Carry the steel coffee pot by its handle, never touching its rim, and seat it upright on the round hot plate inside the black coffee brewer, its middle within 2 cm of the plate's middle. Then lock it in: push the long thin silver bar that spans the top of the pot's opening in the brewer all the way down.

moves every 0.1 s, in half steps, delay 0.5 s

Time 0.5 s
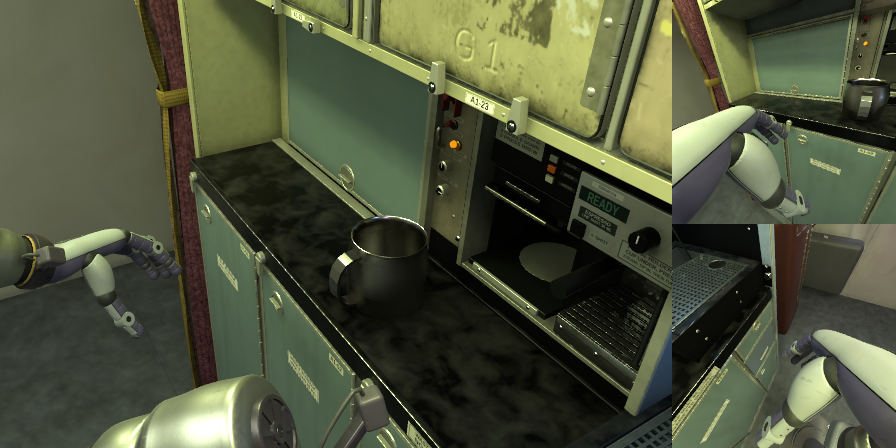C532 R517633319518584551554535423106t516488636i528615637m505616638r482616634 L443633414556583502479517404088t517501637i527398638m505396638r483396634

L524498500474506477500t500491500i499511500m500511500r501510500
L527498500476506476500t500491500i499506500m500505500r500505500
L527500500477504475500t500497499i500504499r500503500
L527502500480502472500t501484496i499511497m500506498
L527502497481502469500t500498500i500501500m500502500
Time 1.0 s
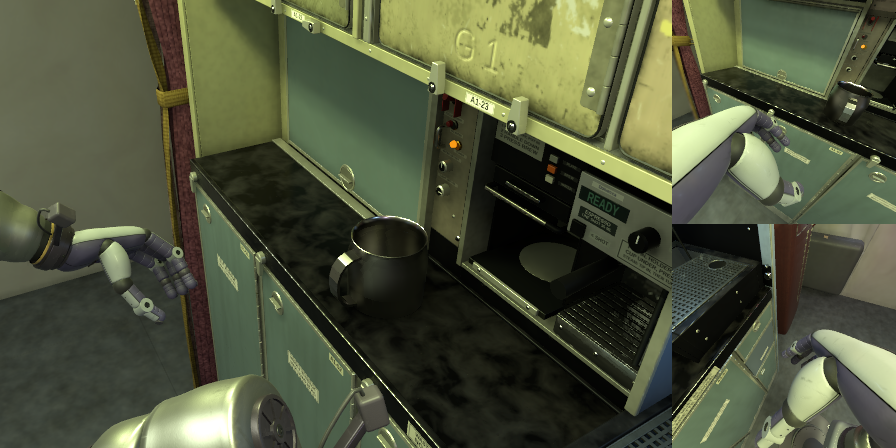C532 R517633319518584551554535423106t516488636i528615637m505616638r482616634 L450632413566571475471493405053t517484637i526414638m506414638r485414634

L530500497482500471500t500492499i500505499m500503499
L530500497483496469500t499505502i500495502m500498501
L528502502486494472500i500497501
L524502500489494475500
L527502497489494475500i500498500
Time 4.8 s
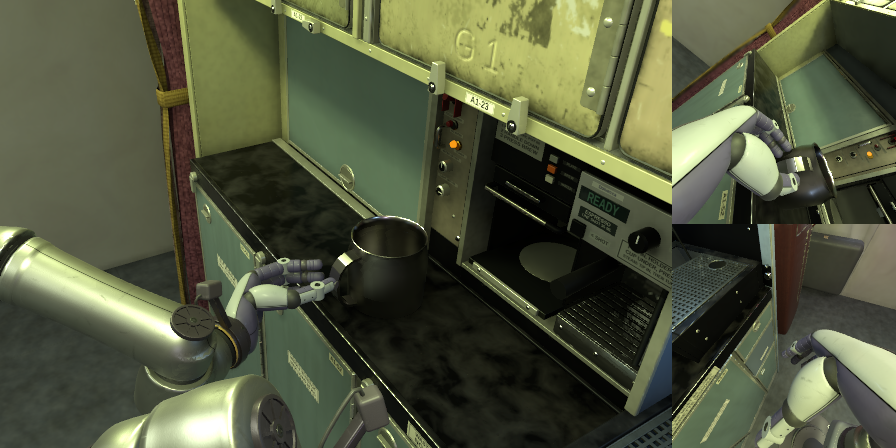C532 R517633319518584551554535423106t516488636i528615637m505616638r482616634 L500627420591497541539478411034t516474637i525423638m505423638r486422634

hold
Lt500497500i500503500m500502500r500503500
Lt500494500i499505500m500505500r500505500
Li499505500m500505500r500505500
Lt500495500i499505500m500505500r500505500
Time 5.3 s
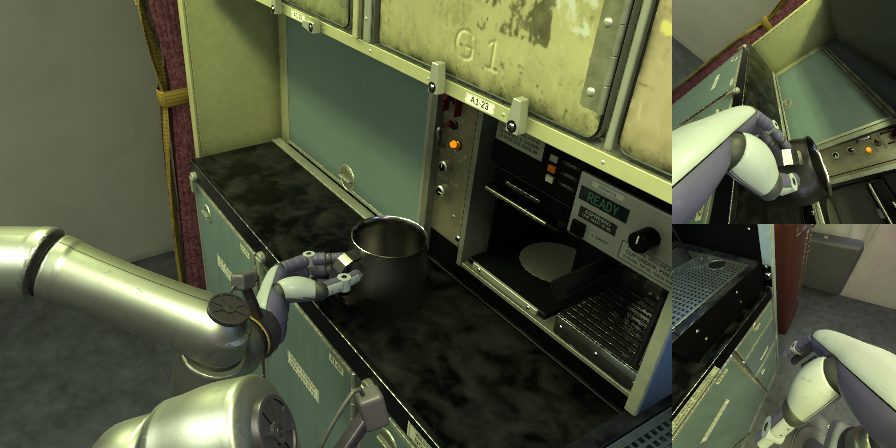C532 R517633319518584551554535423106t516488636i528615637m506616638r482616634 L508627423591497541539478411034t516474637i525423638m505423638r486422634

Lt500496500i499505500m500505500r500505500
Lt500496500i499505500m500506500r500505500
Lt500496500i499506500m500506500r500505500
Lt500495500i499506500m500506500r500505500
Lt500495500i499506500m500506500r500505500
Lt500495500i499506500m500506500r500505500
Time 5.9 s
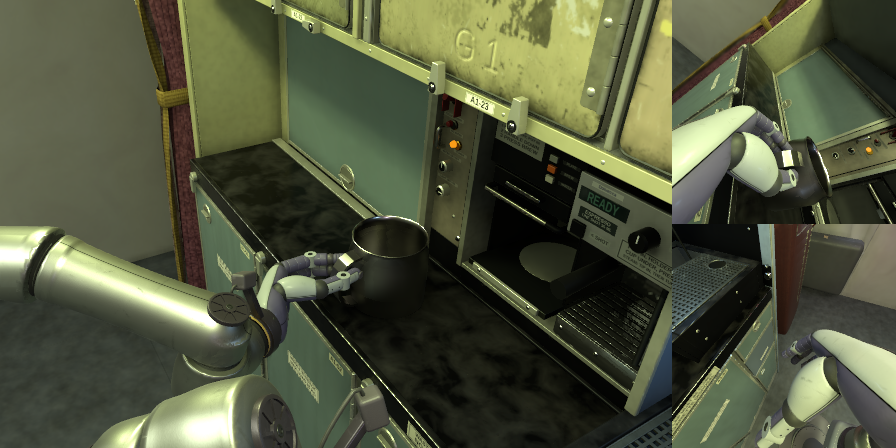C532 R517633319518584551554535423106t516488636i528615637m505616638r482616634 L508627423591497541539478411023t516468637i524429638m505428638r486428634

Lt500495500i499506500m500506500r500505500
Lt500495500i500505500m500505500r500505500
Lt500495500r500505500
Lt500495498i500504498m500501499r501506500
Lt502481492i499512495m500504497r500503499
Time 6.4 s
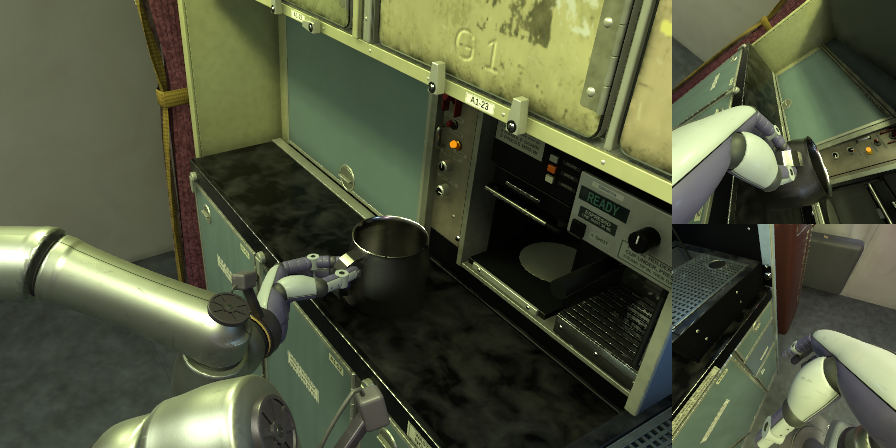C532 R517633319518584551554535423106t516488636i528615637m506616638r482616634 L508627423591497541539478411008t517461637i523438638m506437638r487436634

Lt504469485i498519491m500508495r500506497
Lt506461478i498524488m500511494r501508496
hold
L500496500503500495500i498523488r501507497
L500490500506500489500t507464480
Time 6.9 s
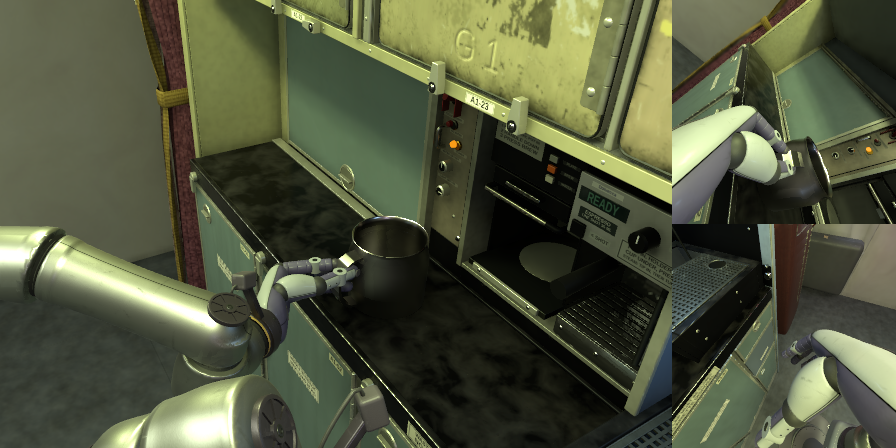C532 R517633319518584551554535423106t516488636i528615637m506616638r482616634 L508627423591497541539478411000t516457638i523443639m506444638r488442635

L501484499507500483500i498524487
L500480500510500481500
L501478501513500478500i498525487r500502499
L503476500513500478500t506464479
L513468491509500484500i498526486r500499501
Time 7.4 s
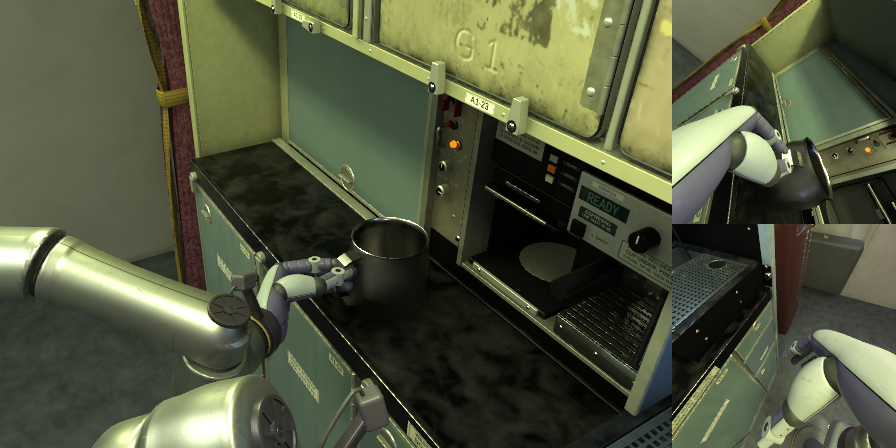C532 R517633319518584551554535423106t516488636i528615637m506616638r482616634 L508626423591496541539479411000t516453635i523445638m505447636r488444634

L525460480505500490500
L543464467506502498500m500507496
L556478455508504500500
L562488450508506503500
L559492452510506505500
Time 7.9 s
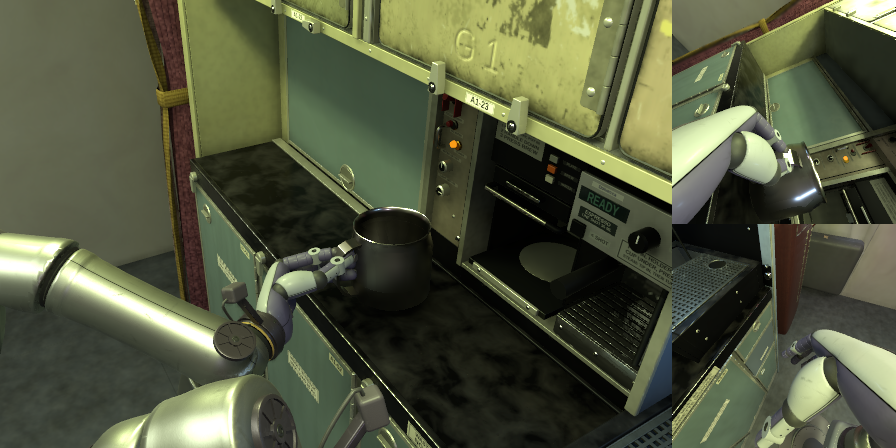C532 R517633319518584551554535423106t516488636i528615637m506616638r482616634 L508621423589477539536481408000t517452635i523444638m505448635r488448632

L552494459508506503500
L540498467507504502500
L522496480r500498501
L512498492503502500500
hold
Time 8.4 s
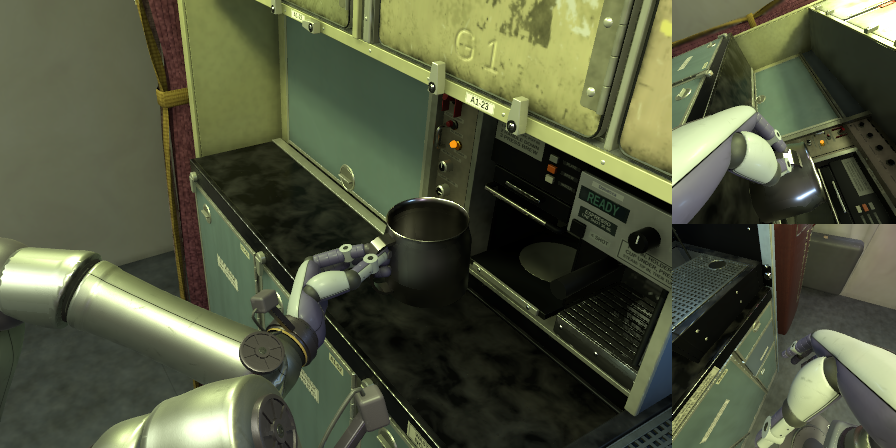C532 R517633319518584550554535423106t516488636i528615637m505616638r482616634 L520613414589473536533486407000t517452635i523444638m505448635r488448632

hold
Lr500497502
hold
hold
L509498508497500500500i498527485
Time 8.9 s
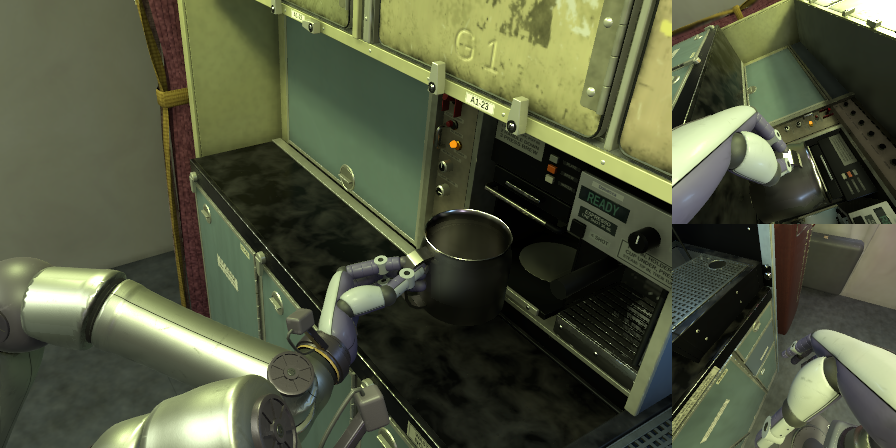C532 R517633319518584551554535423106t516488636i528615637m505616638r482616634 L529613406591475532531491405000t517452635i523444638m505448635r488448632

L522496515493500501500
L536496522491502502500
L544496525494502502500
L551500530
L553500533
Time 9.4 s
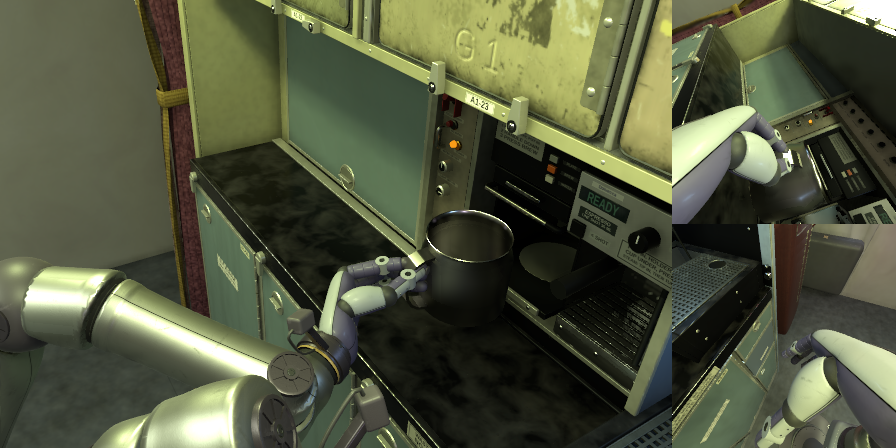C532 R517633319518584551554535423106t516488636i528615637m506616638r482616634 L530613406592475532530491405000t517452635i523444638m505448635r488448632

L556498533500500497500r500497502
L556498533
L556498533i498527485
L555498534
L555498532r500496502
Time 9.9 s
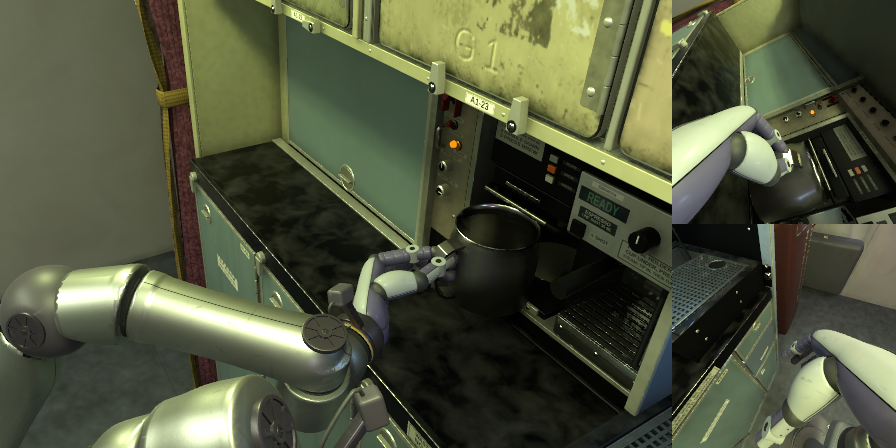C532 R517633319518584551554535423106t516488636i528615637m505616638r482616634 L541613414592480532530487406000t516452635i523445638m506448635r488448632

L554500530
L549498528
L545498527
L538498522
L536500519
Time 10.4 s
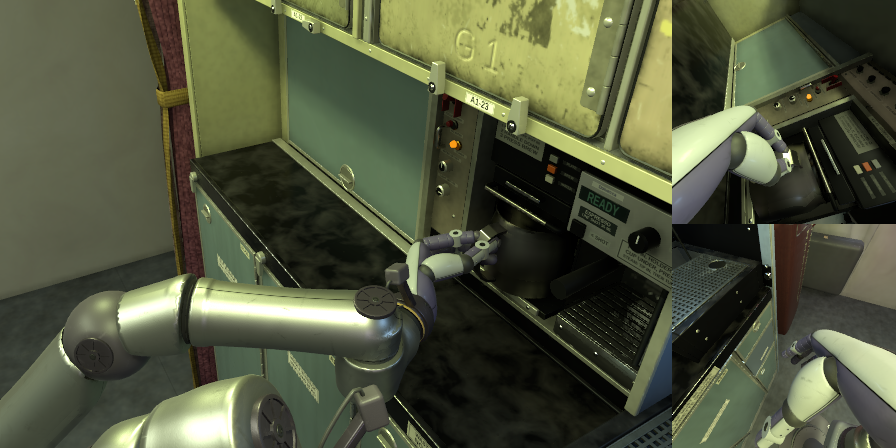C532 R517633319518584551554535423106t516488636i528615637m505616638r482616634 L556613423592480533530487406000t516452635i523445638m506448635r488448632

L523502514r500496503
L515506508
L505504503
hold
Li498528485
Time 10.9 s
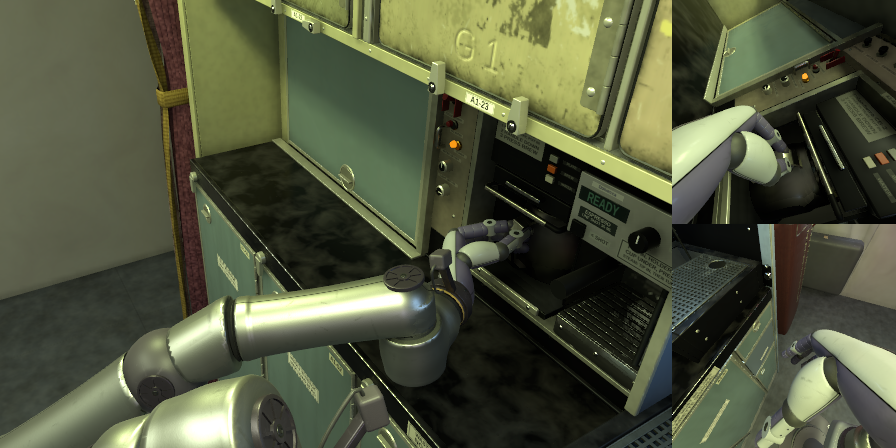C532 R517633319518584551554535423106t516488636i528615637m505616638r482616634 L568613430592480533531486406000t516452635i523445638m506448635r488447632

hold
L500500500500500500500t505470485i498523489m500506497r500497502
Lt502488495i499509496m500502499r500499501
Lt500501500i500499500m500499500r500499500
hold
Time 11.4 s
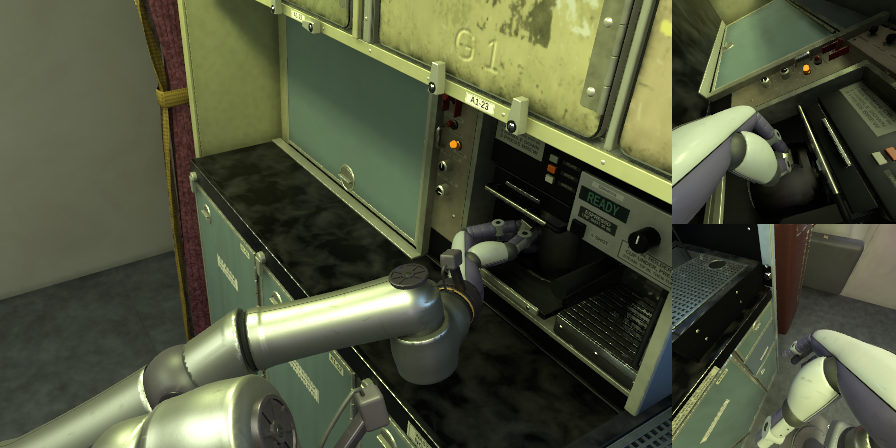C532 R517633319518584551554535423106t516488636i528615637m505616638r482616634 L571614432592480533530487406000t516452635i523445638m505448635r488448633

Lt500501500i500499500m500498500r500497500
Lt500501500i500498500m500497500r500497500
Lt500504500i501494499m500494500r499492501
Lt500512501i501486499m500490501r499485501
Lt500516501i502481500m500484502r498479501
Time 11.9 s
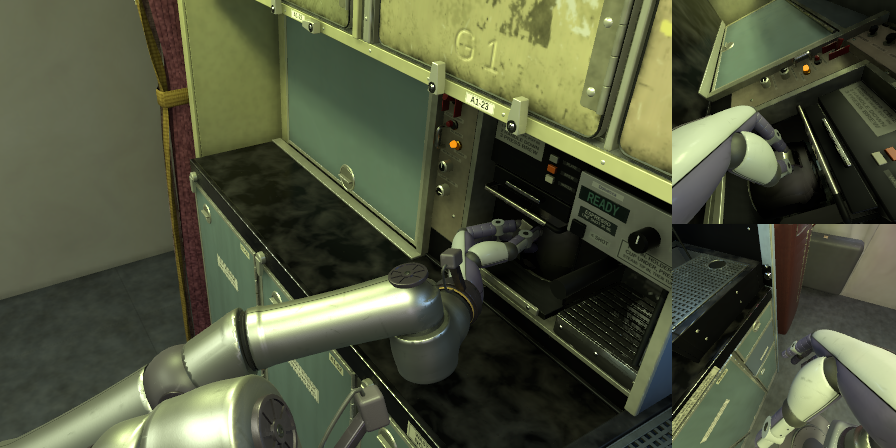C532 R517633319518584551554535423106t516488636i528615637m506616638r482616634 L571614432592480533530487406000t516454636i523443638m506447635r488448633

Li501487500m500485502r498481500
Li500495500r499484499
Li500501500m500494501r499491500
L500500500m500496501r500500501
L485502495m500498501r500505501
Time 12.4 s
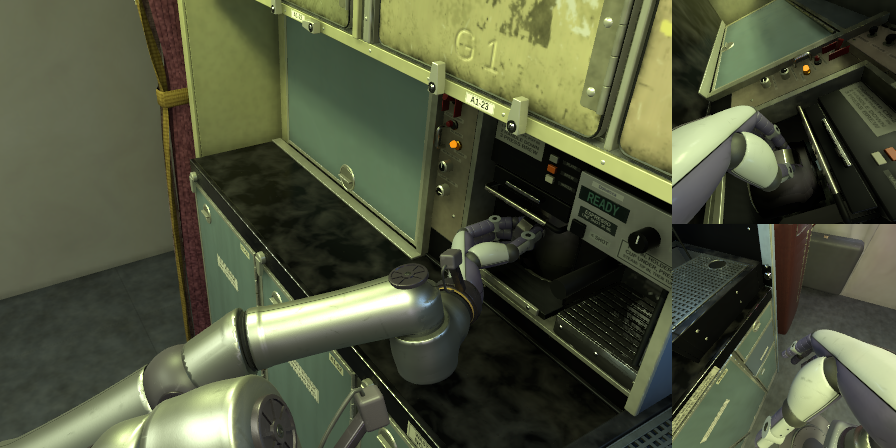C532 R517633319518584551554535423106t516488636i528615637m505616638r482616634 L571614432592480533530487406009t516462636i524433638m506439636r487437633

L467502490
L454500485503500503500m500501500r500503500
L450502483506500510500
L450498483513500518500r500501500
L453496486520498522500
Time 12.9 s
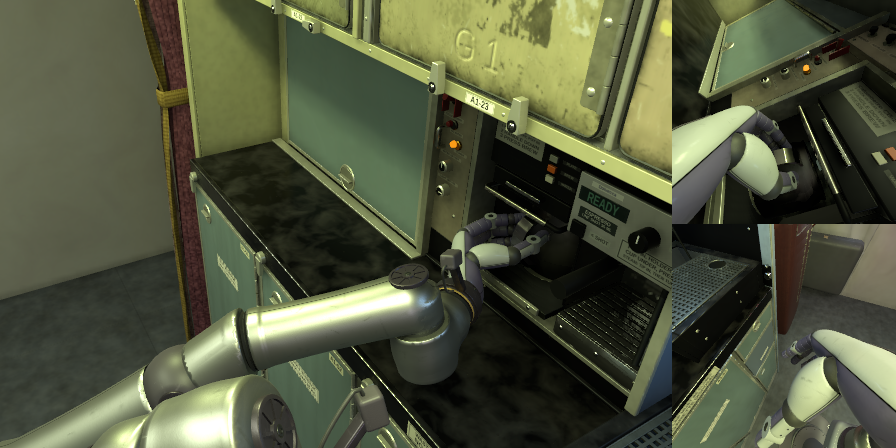C532 R517633319518584551554535423106t516488636i528615637m505616638r482616634 L571615432592480533530487406030t517472637i525425638m505425638r486420633

L465488488523498525500
L475480490522498528500
L481478493522498528500
L483478493524500527500
L483476493524500527500
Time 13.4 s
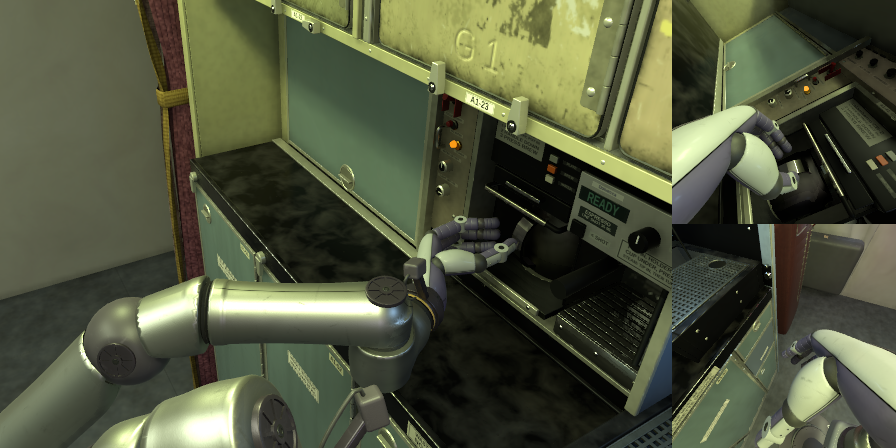C532 R517633319517584551554535423106t516488636i528615637m506616638r482616634 L558615428594485531531497405030t517472637i525425638m506425638r486424633

L483476496522498528500
L486476499522498528500
L487476501524500527500
L491476502524500527500
L494474508524500527500
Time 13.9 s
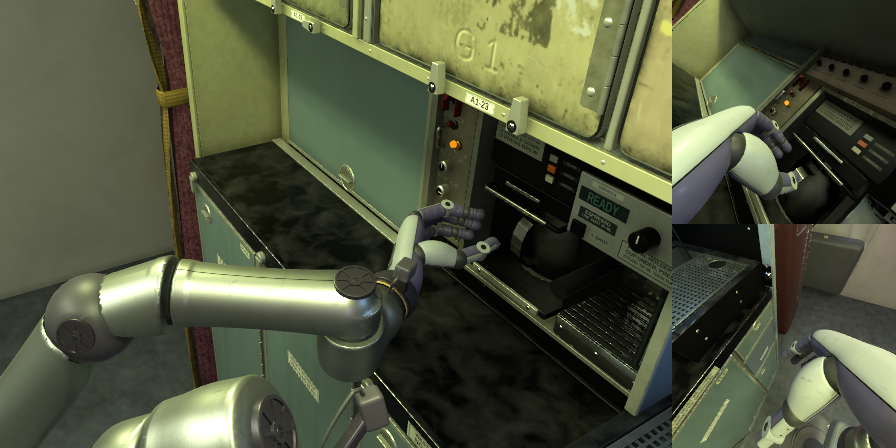C532 R517633319518584551554535423106t516488636i528615637m506616638r482616634 L552610425595503531529526408030t517472637i525425638m506425638r486425633

L497474511524500527500
L495474512523498525500
L495474510524498527500
L495474510524500527500
L498476510523500525500
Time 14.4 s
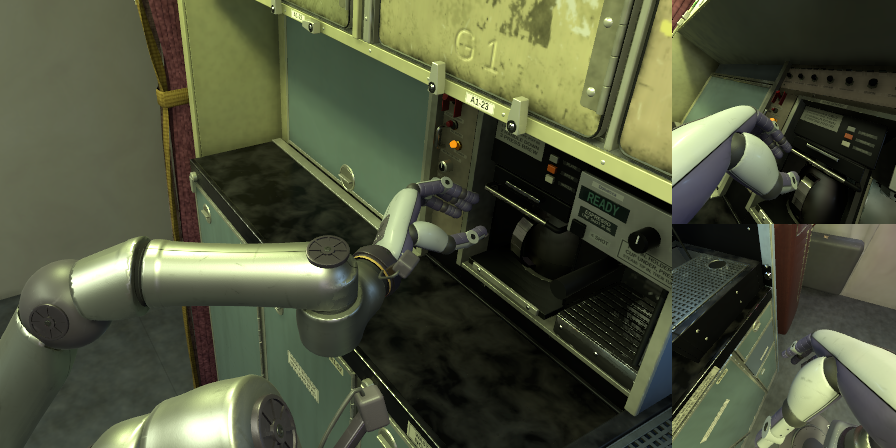C532 R517633319518584551554535423106t516488636i528615637m506616638r482616634 L548604425591521535520552417030t517472637i525425638m505425638r486425633

L498478510521500524500
L497484505516500518500
L498488504511500512500
L501492501507500507500
hold
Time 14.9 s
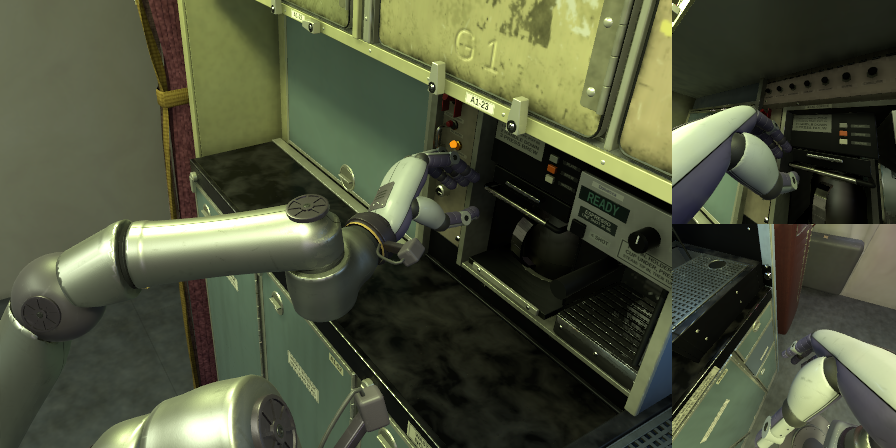C532 R517633319518584551554535423106t516488636i528615637m505616638r482616634 L547598429584535542505572431030t517472637i525425638m506425638r486425633

hold
hold
Lt513494500i501489501m500496501r500499500
Lt541475493i503465499m500480504r499487503
Lt555454476i506437485m500442499r496458501
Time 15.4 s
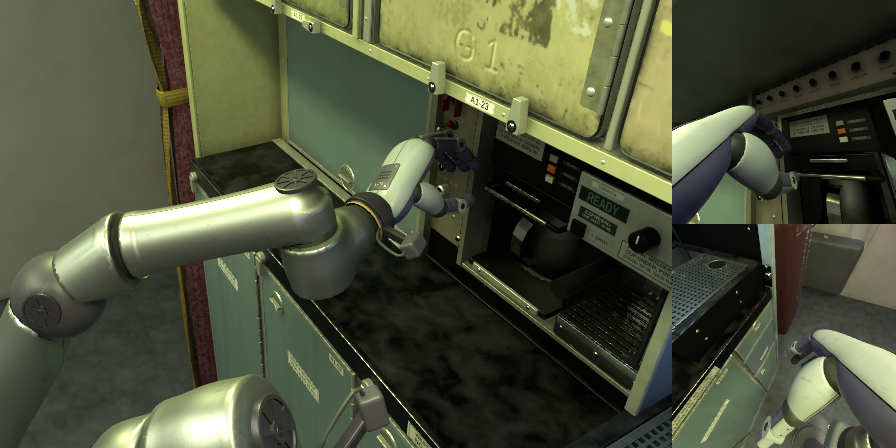C532 R517633319518584551554535423106t516488636i528615637m505616638r482616634 L546595430578541547495579439030t517472637i525425638m505425638r486425633

Lt543438459i507432471m500424485r494439490
Lt507435451m500434477r494436476
Lt488454464i502480484m500459474
Lt492479481i501495495r498481486
Lt498498498i499508507m500498498r500496497
Lt499516511i496539526m500538523r502518513
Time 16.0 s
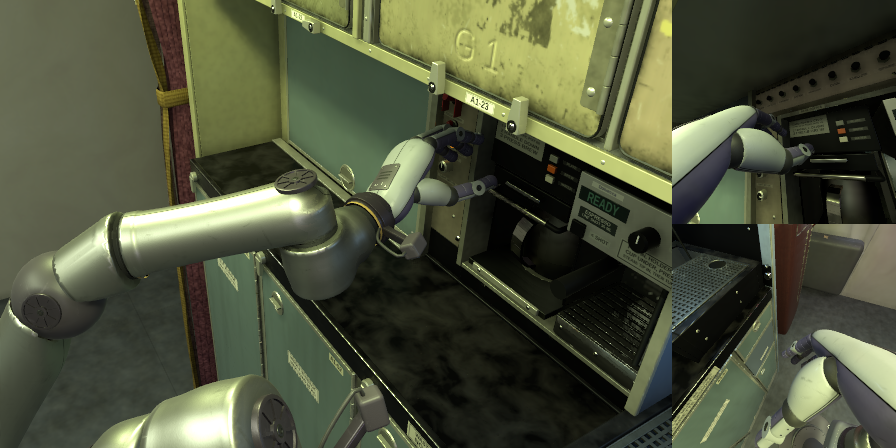C532 R517633319518584551554535423106t516488636i528615637m505616638r482616634 L546595430578541547495579439042t565442625i529378633m505388642r484399637

Lt488531516i492576530m500595520r507570521
Lt474544510i491588517m500614490r509603498
Lt463547496i494561503m500589466r508597467
Lt471535492r504557460
Lt484520494i499508498m500513484
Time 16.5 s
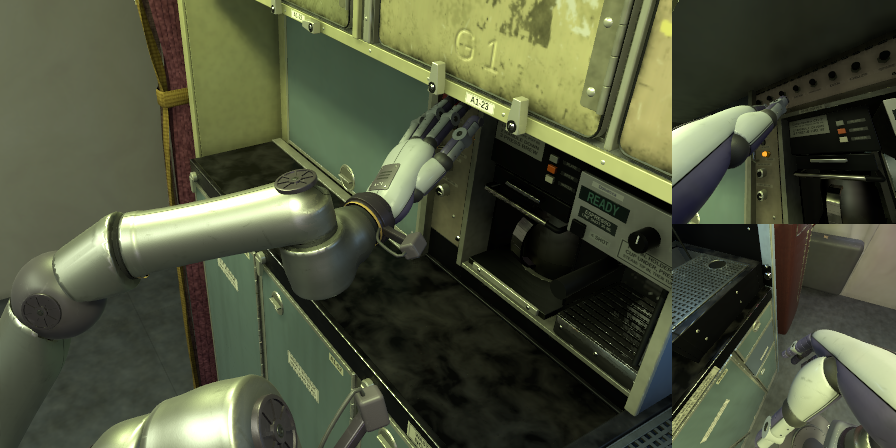C532 R517633319518584551554535423106t516488636i528615637m506616638r482616634 L546595430578541547495579439030t567389583i532350615m505335617r479347614

Li500502500m500505491r500506490
L501500501t496503497i499506498m500503493r500504491
L511504509
L526508520
L537510526
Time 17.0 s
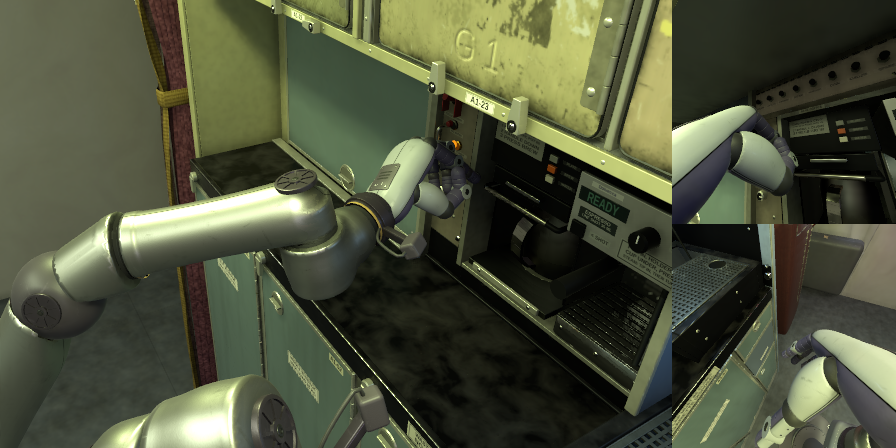C532 R517633319518584551554535423106t516488636i528615637m506616638r482616634 L546595430578541547495579439000t529448593i523442639m506460607r489464599

L537510526m500500499
L529514520
L518518514
L508520503
L501520501
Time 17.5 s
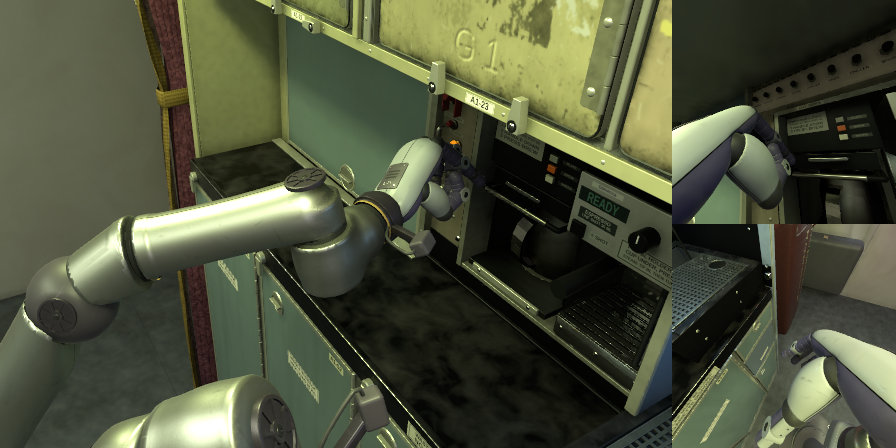C532 R517633319518584551554535423106t516488636i528615637m505616638r482616634 L550596433578541547495579439000t523451588i522448637m505463599r489470588

L500520500i500502499
L501524501i500502499
L503528503i500502499
L504530504i500504499
L500514500i500504499
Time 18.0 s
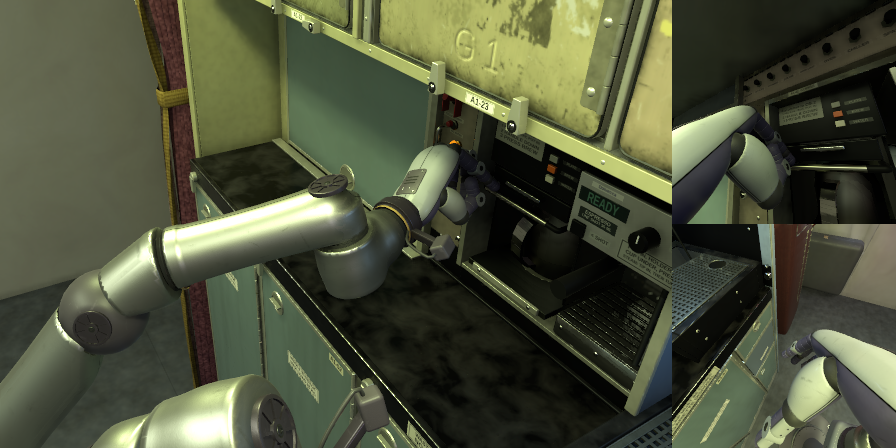C532 R517633319518584551554535423106t516488636i528615637m506616638r482616634 L555600437578541547495579439000t523451588i523447637m506463599r489470588

hold
Li500504499
Li500504498
L503504500i500505498
L497490497
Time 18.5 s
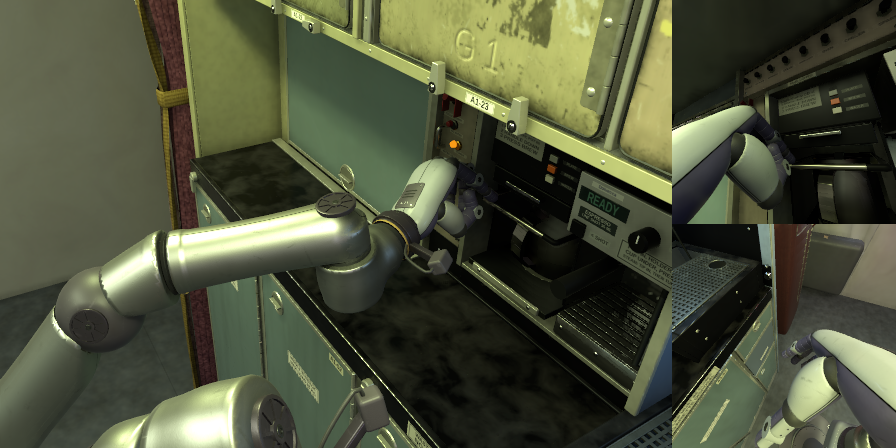C532 R517633319518584551554535423106t516488636i528615637m505616638r482616634 L555605437579540547496579439000t523451588i523445638m505463599r489470588

L488476492
L466472480
L444478467
L426482456i500499501
L419486451
L418488453i500498501
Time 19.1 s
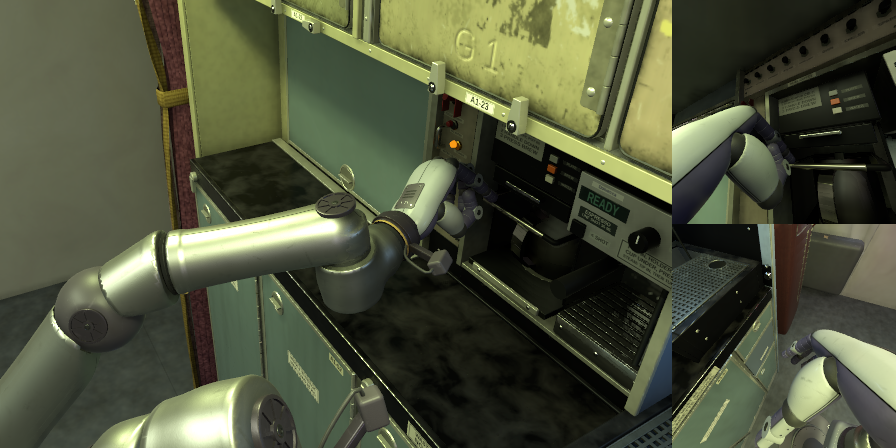C532 R517633319518584551554535423106t516488636i528615637m505616638r482616634 L555604437578541547495579439000t523451588i522447637m506463599r489470588

L423490456499498501500
L441492464
L459496475
L479498489
L493498495
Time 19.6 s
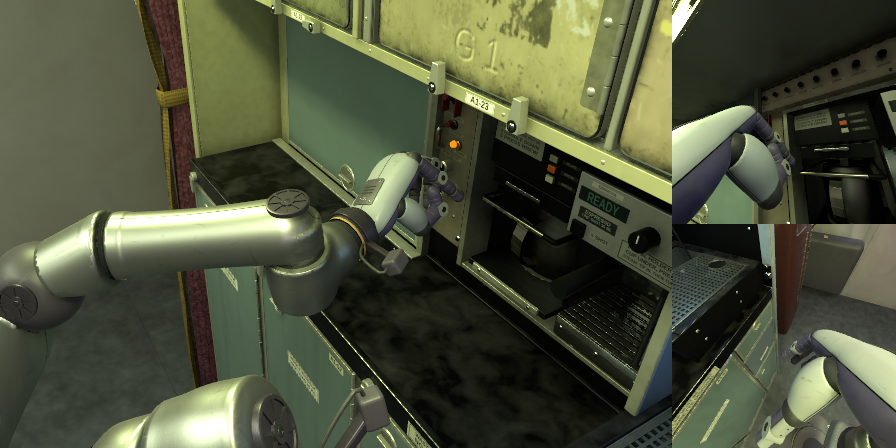C532 R517633319517584551554535423106t516488636i528615637m506616638r482616634 L540598427579540547496579439000t523451588i522449637m505463599r489470588

hold
L500500500
hold
Lt500499507i501492503m500499503r500499501
Lt498507529i502472506m500486519r500494513
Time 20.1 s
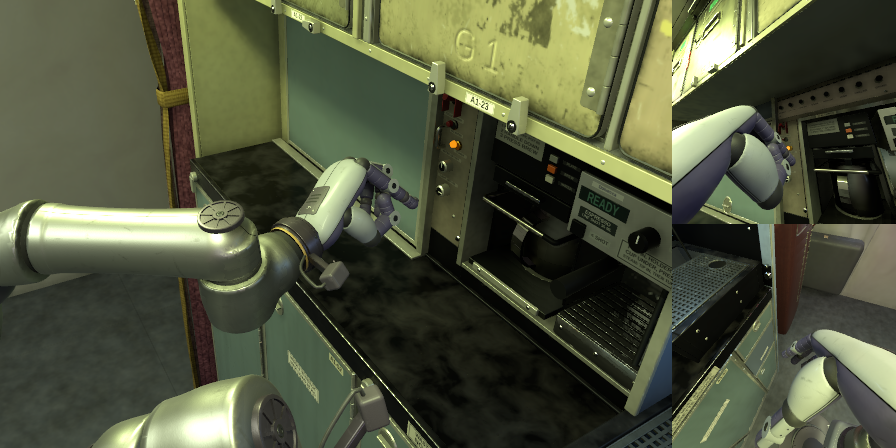C532 R517633319518584551554535423106t516488636i528615637m505616638r482616634 L526596419578540547496579439000t523451588i522448637m506463599r489470588

Lt495531546i504453504m500458535r499478533
Lt494557540i504454500m500440534r495438545
Lt495551521i504463495m500442520r494430533
Lt498534502i502479495
Lt499514497m500477500r498474500
Lr499484498
hold
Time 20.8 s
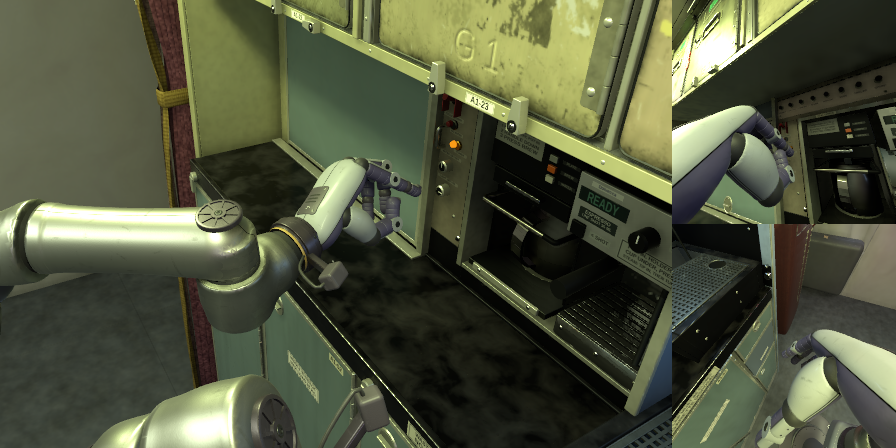C532 R517633319518584551554535423106t516488636i528615637m506616638r482616634 L526597419578541547496579439004t522457616i525423642m506450618r489464602

hold
hold
hold
hold
hold
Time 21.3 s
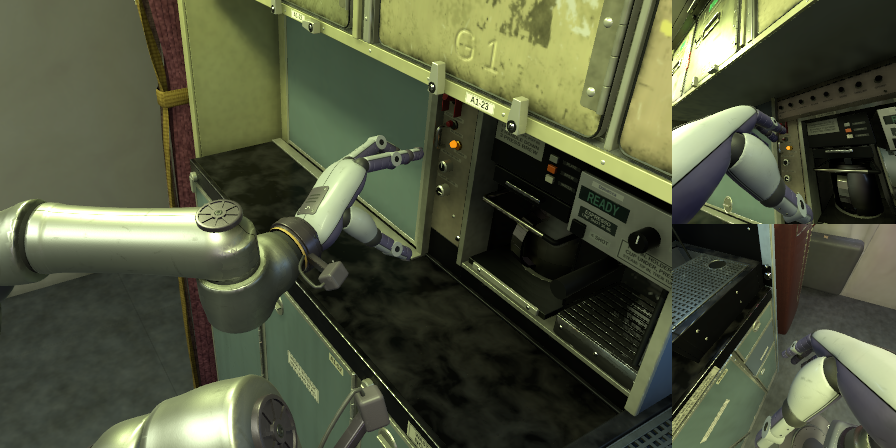C532 R517633319518584551554535423106t516488636i528615637m506616638r482616634 L526597419578541547496579439106t517511636i528385637m506387638r483392635

hold
hold
hold
hold
hold
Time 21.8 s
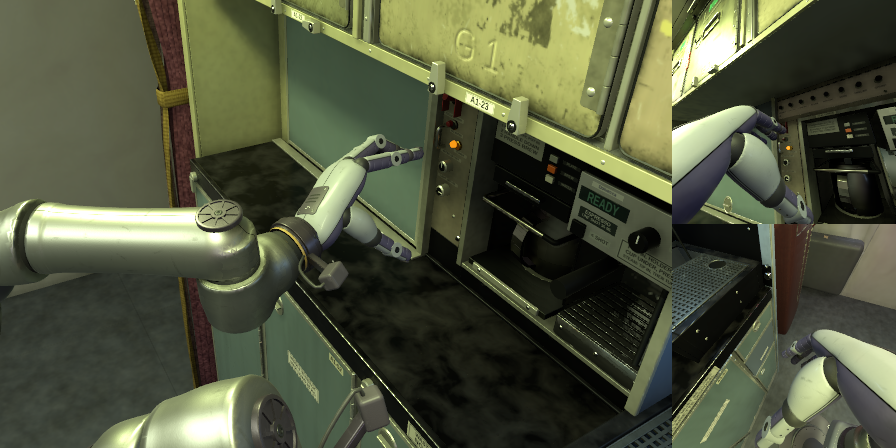C532 R517633319518584551554535423106t516488636i528615637m506616638r482616634 L526597419578541547496579439106t516512635i528385637m506385638r482384634

hold
hold
hold
hold
hold
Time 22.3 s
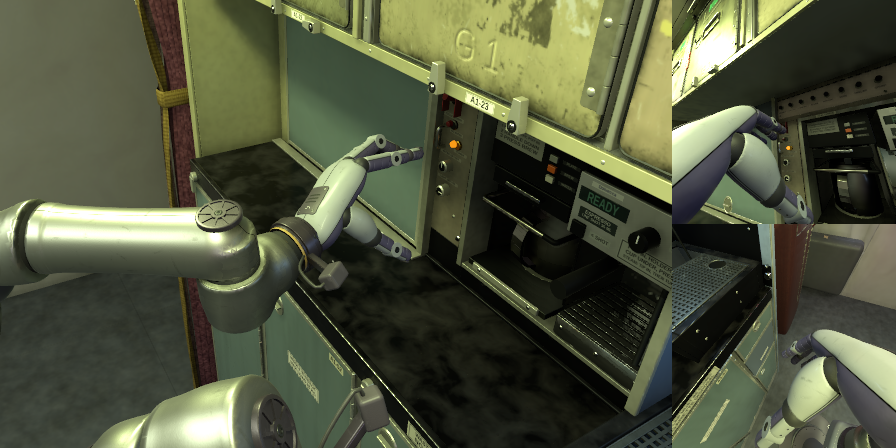C532 R517633319518584551554535423106t516488636i528615637m506616638r482616634 L526597419578541547496579439106t516512635i528385637m505385638r482384634

done
